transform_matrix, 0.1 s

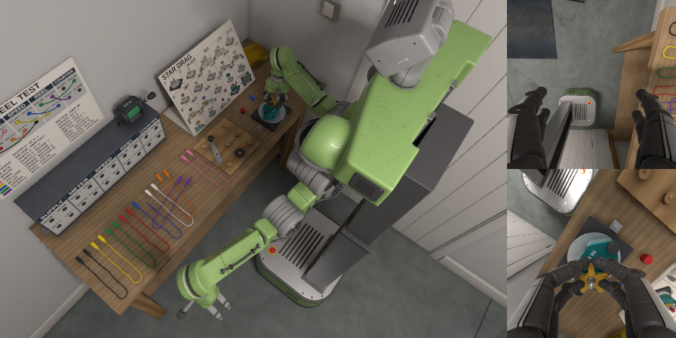R 457 -209 96, 0 0 -100, 80 60 0, 2, tips 19 -9 146, 18 9 145, -18 17 147, -18 -18 146. L 151 567 190, 1 -1 -100, 100 0 1, 126, tips 18 74 147, 18 -74 147, -18 -74 147, -18 74 147. Base. Camera -26 639 1309, 26 -39 -88, -79 -62 4
right matrix: -0.599 0.801 0.001 0.457 0.801 0.599 0.002 -0.209 0.001 0.002 -1.000 0.096; gripper: 0.002; thumb: 0.019 -0.009 0.146; index: 0.018 0.009 0.145; middle: -0.018 0.017 0.147; ring: -0.018 -0.018 0.146
left matrix: -0.002 1.000 0.008 0.151 1.000 0.002 -0.006 0.567 -0.006 0.008 -1.000 0.190; gripper: 0.126; thumb: 0.018 0.074 0.147; index: 0.018 -0.074 0.147; middle: -0.018 -0.074 0.147; ring: -0.018 0.074 0.147
base: 0.000 0.000 0.000

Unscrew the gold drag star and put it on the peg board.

right matrix: -0.710 0.704 0.000 0.456 0.704 0.710 0.001 -0.210 0.001 0.000 -1.000 0.095; gripper: 0.000; thumb: 0.019 -0.001 0.141; index: 0.018 -0.004 0.139; middle: -0.018 -0.001 0.139; ring: -0.018 0.000 0.139
